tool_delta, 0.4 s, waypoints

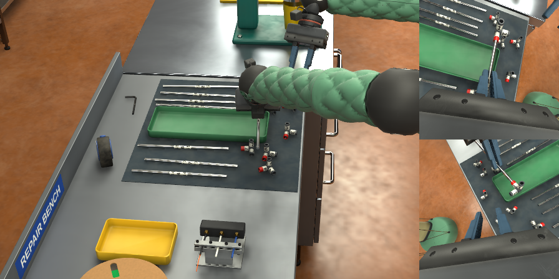R 201 968 1605, -28 77 -57, -90 0 44, 30. L 84 1013 1474, 5 80 60, 100 -1 -7, 7. Camera 1990, -3 60 80, 100 5 0

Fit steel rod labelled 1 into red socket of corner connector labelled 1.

R500500500 L489436484532499457493
